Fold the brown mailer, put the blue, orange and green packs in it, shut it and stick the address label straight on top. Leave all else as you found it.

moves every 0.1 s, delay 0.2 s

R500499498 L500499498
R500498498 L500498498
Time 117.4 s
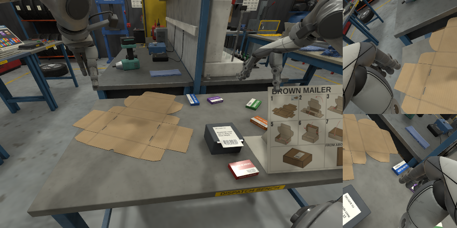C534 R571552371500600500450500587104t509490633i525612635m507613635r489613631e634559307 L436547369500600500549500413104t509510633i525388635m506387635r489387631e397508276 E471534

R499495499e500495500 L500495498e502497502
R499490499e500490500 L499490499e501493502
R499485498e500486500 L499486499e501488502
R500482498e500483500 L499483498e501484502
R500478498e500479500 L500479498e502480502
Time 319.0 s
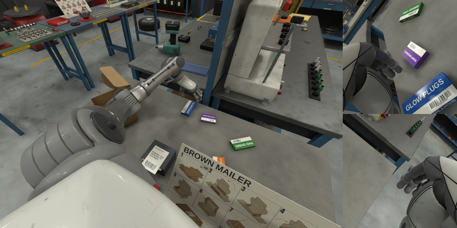C547 R645602255500600500542500591079t511503634i525598635m506599635r489600631e627527146 L525655423515598516412506547088t510501634i525397635m507397635r489397631e451607357 E548547

L501499499
hold
hold
hold
L499514499t500498500i500503500m500502500r500502500
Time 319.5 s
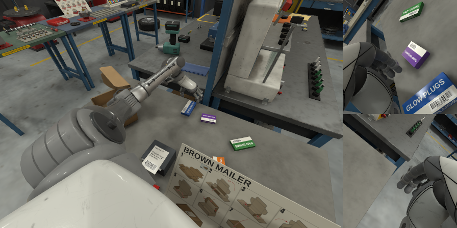C547 R645602255500600500542500591079t511503634i525598635m506599635r489600631e627527146 L526655423515598516412506547088t510501634i525397635m507397635r489397631e451607357 E548547

L499529499t501495500i500507500m500505500r500506500
L500535498t501492500i500510500m500509500r500509500
L500530499t502490500i500511500m500511500r500511500
L499525499t502489500i500511500m500511500r500511500
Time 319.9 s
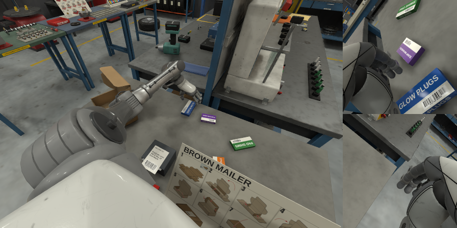C547 R645602255500600500542500591079t511503634i525598635m506599635r489600631e627527146 L526663423515598515412506547081t511498634i525402635m506400635r489400631e453609356 E548547

L499522498t502489500i500511500m500511500r500511500
L500513499t502490500i500510500m500511500r500511500
L500504499t501491500i500505500m500505500r500505500
Lt500502500i500498500m500505500r500504500
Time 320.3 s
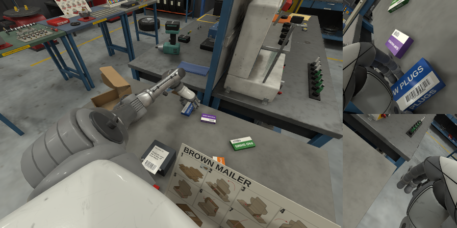C547 R645602255500600500542500591079t511503634i525598635m506599635r489600631e627527146 L526674423516598516412507547055t513485634i525415635m506413636r489414631e457611355 E548547

Lt500489499i500505499m500503499r500501500
Lt502476496i499513498m500506498r500503500
L499501499t503464491i499520496m500509497r500504499
Lt503465492i499518497r500505499
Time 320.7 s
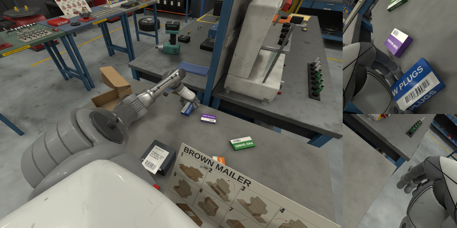C547 R645602255500600500542500591079t511503634i525598635m506599635r489600631e627527146 L526674424515598516412506547052t513485634i525417635m506417636r489418631e458611355 E548547

Lt503464491i499520496m500511497
Lt503465491
Lt503465491
Lt503466492i498519496m499511498
L499501499499500500500t503468492i498518496
Lt502469493i498517497m499510498r500504500
Lt502471494
L499499499t502472494i499516497m500509498r500503500
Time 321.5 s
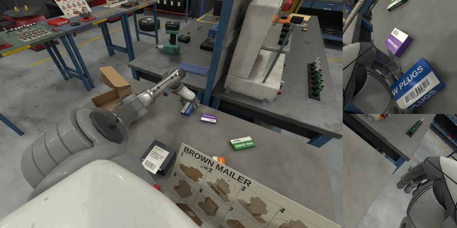C547 R645602255500600500542500591079t511503634i525598635m506599635r489600631e627527146 L526674424515598516412506547049t513483634i525418635m506418635r489419631e458611355 E548547

L499487499t502473494i499515497
L499472499t502474495
L500455499t502474495m500509498r500503499
L499447498t502475495i499514497
L495447495500499500500t502475495
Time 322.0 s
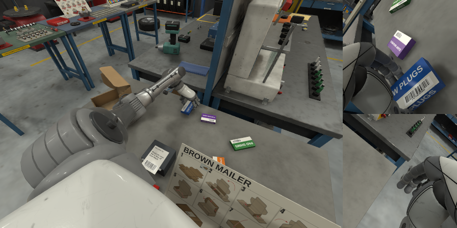C548 R645602255500600500542500591079t511503634i525598635m506599635r489600631e627527145 L526669423515598516412506547049t513483634i525418635m507417636r489419631e455610355 E548547

L491453492500498500500t502474495r500502500
L482464486500496499500t502473494i498515497
L473476479499495499500t502472494i498516497
L463487471499493499500t502471494m499510497
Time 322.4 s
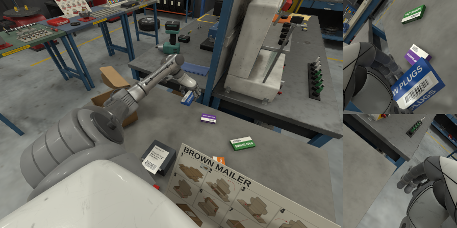C547 R645602255500600500542500591079t511503634i525598635m506599635r489600631e627527146 L524649422514598517411505545049t513483634i525418635m507417636r489420631e447606357 E548547

L457494467499492500500t502471494
L454499464499491500500t502471494i499517497
L454499464499490500500t502471494e452509464
L455499464499490500500t502471494
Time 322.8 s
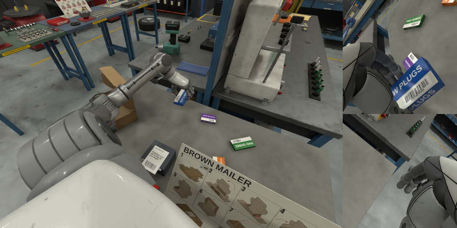C547 R645602255500600500542500591079t511503634i525598635m506599635r489600631e627527146 L509642410513598518407506535049t513483634i525418635m506417636r488420631e423609345 E548547

L455500464499491500500t502471494
L455500464499491500500t502472494i498516497
L454499464499491500500t502472494
L454499465500490500500t502472494e465503451
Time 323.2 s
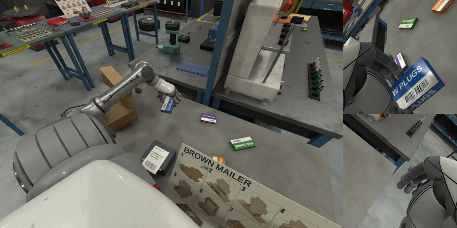C547 R645602255500600500542500591079t511503634i525598635m506599635r489600631e627527146 L493642397511597519403506524049t513483634i525418635m506417636r488420631e408612332 E548547

L454500465500490500500t502472494e469503448
L454500464499491500500t502472494e471500447
L454499464499491500500t502472494e474497446
L454499465499491501500t502472494
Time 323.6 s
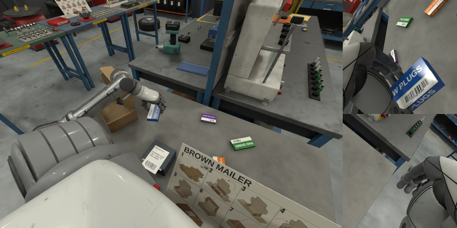C547 R645602255500600500542500591079t511503634i525598635m506599635r489600631e627527146 L475642383509597521401507510049t513483634i525418635m506417636r488420631e394612312 E548547

L454500467499490501500t502472494
L454500473500490500500t501472494
L454501482500490500500t501472494
L454501495499491500500t501472494
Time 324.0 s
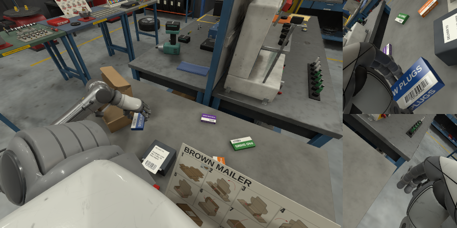C547 R645602255500600500542500591079t511503634i525598635m506599635r489600631e628527147 L457641369506598521400506497049t513483634i525418635m506417636r488420631e384610289 E548547

L454502507499491501500t501472494e495494483
L455503519500491501500t501472494
L456504528500491501500t501472494
L457503533500491500500t501472494
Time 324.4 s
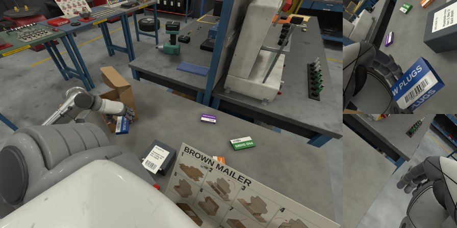C547 R646602256500600500542500591079t511503634i525598635m506599635r489600631e628527147 L438642366503598522402507484049t513483634i525418635m506417636r488420631e380607275 E548547

L460503535500492500500t501472494
L467504536500494501500t501472494
L475504538500496501500t501472494r501502500
L482505539t501472494
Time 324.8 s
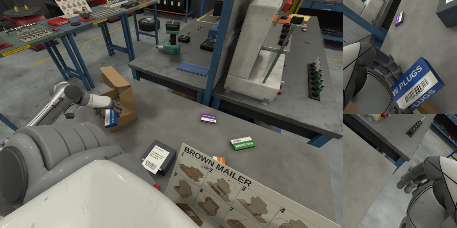C547 R646602255500600500542500591079t511503634i525598635m506599635r489600631e628527147 L421644379501598521404507472049t513483634i525418635m506417636r488420631e379606279 E548547

L485505539t501472494
L487505539t501472494
L489504537t501472494
L494502523t501472494
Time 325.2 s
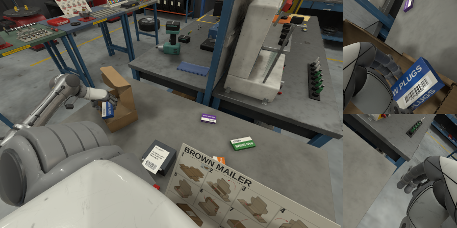C547 R646602255500600500542500591079t511503634i525598635m506599635r489600631e628527147 L412647394500598521405507469049t513483634i525418635m506417636r489421631e381604293 E548547

L498500508t501472494
Lt501472494
Lt501472494m500510497
L500498499501500501500t501472494
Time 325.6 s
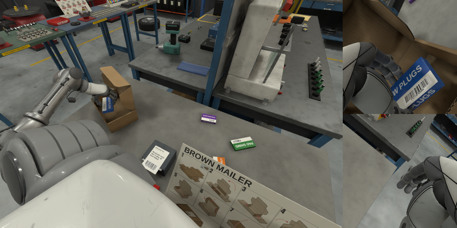C547 R645602255500600500542500591079t511503634i525598635m506599635r489600631e628527146 L409648404500598521405507469049t513483634i525418635m506417636r489421631e383603302 E548547

Lt501472494
L503502505t501472494
L507507514t501472494
L509514517t501472494
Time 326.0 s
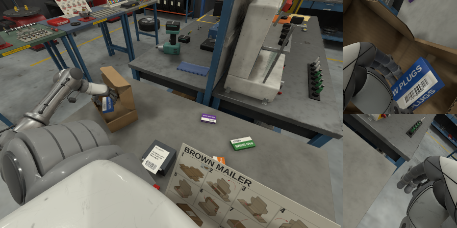C547 R645602255500600500542500591079t511503634i525598635m506599635r489600631e628527147 L409648405499598522405506469049t513483634i525418635m507417636r489421631e383603303 E548547

L506523512t501472494
L502530505t501472494
L500534500t501472494
L500533498t501472494
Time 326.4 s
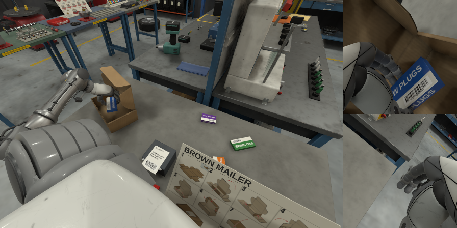C547 R645602255500600500542500591079t511503634i525598635m506599635r489600631e628527146 L412654411499598521405506469049t513483634i525418635m507417636r489421631e387605308 E548547

L499529497t501472494
L499522498t501472494
L500516498t501472494
L500508499t501472494
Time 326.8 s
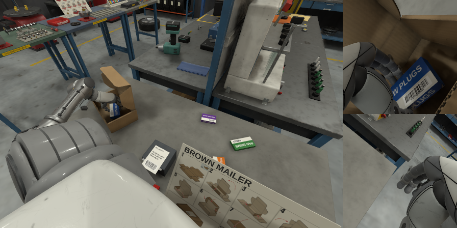C547 R645602255500600500542500591079t511503634i525598635m506599635r489600631e628527146 L412668411499598522405506469049t513483634i525418635m507417636r489421631e391611309 E548547

Lt501472494
Lt501472494r500500501
Lt501472494
Lt501472494
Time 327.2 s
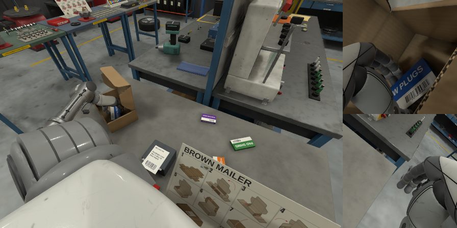C547 R645602255500600500542500591079t511503634i525598635m506599635r489600631e628527147 L412673411499597522405506469049t513483634i525418635m507417636r489421631e393612310 E548547

Lt500486498i499508499m500505499
Lt500501500i500501500m500501500r500501500
L500499499i500499500m500499500r500499500
L500498499
L499488499t500499500i500499500m500499500r500498500
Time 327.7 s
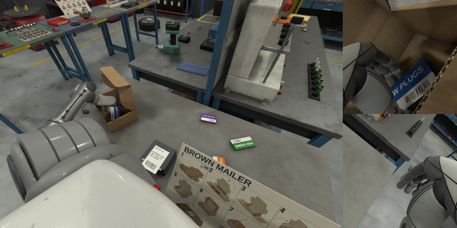C547 R645602255500600500542500591079t511503634i525598635m506599635r489600631e628527147 L412673411499597522405506469053t513486634i525417636m507417636r489421630e393612310 E548547

L499472499t500501500i500499500m500499500r500497500
L498459497t499504500i500495500m500495500r500494500
L497456494t499506500i500492500m500492500r500489501
L495457487t499508500i500490500m500490500r500487501
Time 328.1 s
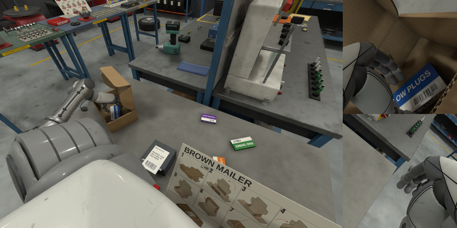C547 R645602255500600500542500591079t511503634i525598635m506599635r489600631e628527146 L411666411499598522405506469054t513486634i525416636m507416636r489418630e391611309 E548547

L493459476t499509500i500489500m500489500r500487500
L496467463t498510500i500489500m500489500r500488500
L505478454t499509500i500490500m500490500r500490500
L515488449499501499500
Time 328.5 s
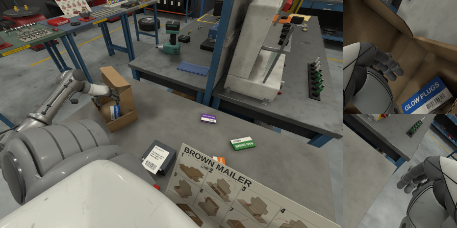C547 R645602255500600500542500591079t511503634i525598635m506599635r489600631e628527146 L409648402498598522405506469079t511497634i525401636m507401636r489401631e382603299 E548547

L523493449499503499500
L529496452499505499500
L535497457499507500500e500505473
L540497460498510500500e501504482
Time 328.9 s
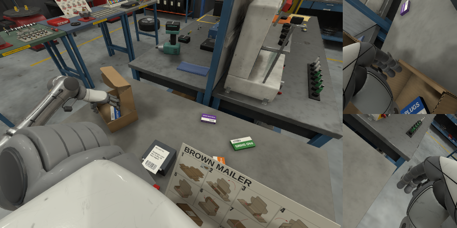C547 R646602255500600500542500591079t511503634i525598635m506599635r489600631e628527147 L416644385499598522404505471091t510503634i525395636m507395636r489395631e379604286 E548547

L543496463498512500500e501502490
L545496467498513500500e500501498
L547497472498514500500e501501508
L549498479497515501500e503502520
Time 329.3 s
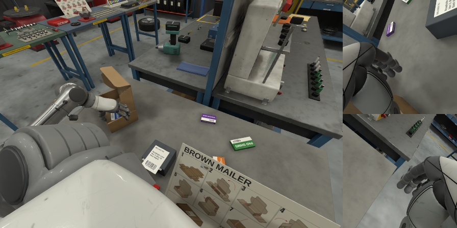C547 R646602255500600500542500591079t511503634i525598635m506599635r489600631e628527147 L433643369501598521401504484091t510503634i525395636m507395636r489395631e379605277 E548547

L550498487497517501500e506503533
L552499496497518501500
L554499503498519500500
L555499507498519500500
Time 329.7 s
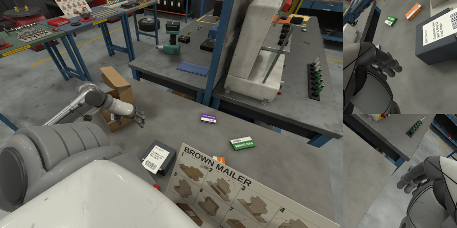C547 R646602255500600500542500591079t511503634i525598635m506599635r489600631e628527147 L453642362502598517400501506091t510503634i525395636m507395636r489395631e380606285 E548547

L554499508498519501500
L554499508498520501500
L555498508497520501500e537501561
L555498508498519501500e544503558
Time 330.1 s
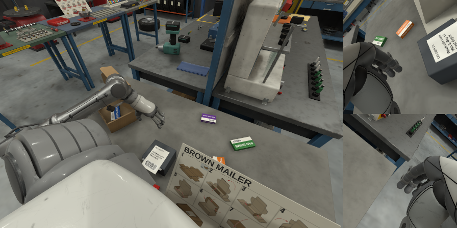C547 R645602255500600500542500591079t511503634i525598635m506599635r489600631e628527147 L475642365504599513405500532091t510503634i525395636m507395636r489395631e387606308 E548547

L555498508498519501500e548503554
L555499506498519501500
L556498504498517500500
L556499500498516500500
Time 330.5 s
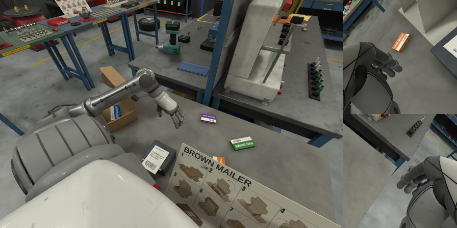C547 R645602255500600500542500591079t511503634i525598635m506599635r489600631e627527146 L498642368505600508418499557091t510503634i525395636m507395636r489395631e403606332 E548547

L555499497499515500500
L555499495499514501500
L556499492499512500500
L556499491499511500500
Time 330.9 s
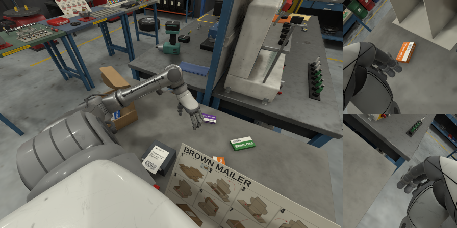C547 R645602255500600500542500591079t511503634i525598635m506599635r489600631e627527146 L520642369504600504433500574091t510503634i525395636m507395636r489395631e425607348 E548547

L555499490499511500500e563506511
L555499490499511500500
L556500489499511500500
L556500489499512501500
